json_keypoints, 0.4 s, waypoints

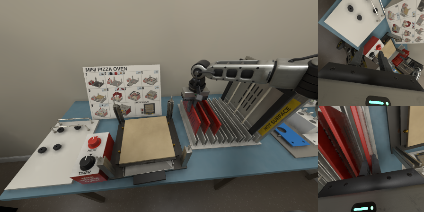R 496 -229 964, 0 0 -100, 6 100 0, 8. L 324 415 1135, 31 -40 -86, 48 -72 50, 43. Base. Head -8 42. Camera 123 -12 1343, 74 -10 -67, -14 -99 0
{"right": {"points": [495.9, -228.6, 1084.4, 494.7, -243.0, 964.4, 496.4, -215.3, 964.3]}, "left": {"points": [286.7, 462.6, 1238.4, 338.5, 392.0, 1150.5, 308.6, 437.1, 1119.0]}, "base": [0.0, 0.0, 0.000], "head": [-0.140, 0.733]}

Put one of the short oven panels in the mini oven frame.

{"right": {"points": [490.6, -206.8, 1177.6, 489.8, -217.5, 1057.6, 491.0, -197.6, 1057.5]}, "left": {"points": [286.2, 462.8, 1238.4, 338.0, 392.2, 1150.6, 308.1, 437.3, 1119.1]}, "base": [-0.1, 0.0, 0.000], "head": [-0.138, 0.730]}
